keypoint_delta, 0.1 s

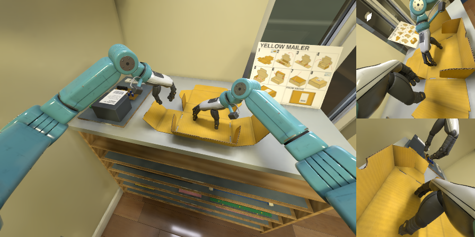R 120 418 430, -1 100 2, -84 -2 55, 88, tips 15 -6 124, 21 95 126, 4 97 125. L -53 321 461, 1 99 16, -88 9 -48, 29, tips 15 -25 124, 21 -69 125, 4 -69 126. Base. Head 14 43. Camera 1314, 0 68 73, 100 0 0

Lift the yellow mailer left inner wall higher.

R502515500488498506513500489t500505501i500501500m501500501 L467513508507502508521497497t500500500i500500500m500500500 B500500500
